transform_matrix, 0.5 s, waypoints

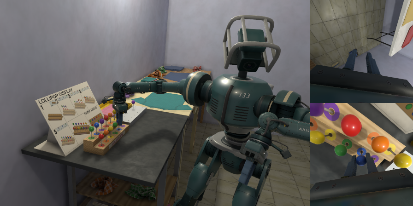R 273 -565 82, 0 0 -100, -36 -93 0, 25. L 409 217 182, 57 0 -82, 82 1 57, 28. Base. Camera 1122 424 659, -72 -62 -33, -67 74 7
right matrix: 0.934 -0.358 -0.001 0.273 -0.358 -0.934 0.002 -0.565 -0.002 -0.002 -1.000 0.082; gripper: 0.025
left matrix: -0.005 0.820 0.573 0.409 1.000 0.008 -0.002 0.217 -0.006 0.572 -0.820 0.182; gripper: 0.028
base: 0.000 0.000 0.000

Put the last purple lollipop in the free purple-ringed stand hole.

right matrix: 0.934 -0.358 -0.001 0.273 -0.358 -0.934 0.003 -0.565 -0.002 -0.002 -1.000 0.082; gripper: 0.040
left matrix: -0.006 0.820 0.572 0.409 1.000 0.008 -0.001 0.217 -0.005 0.572 -0.820 0.182
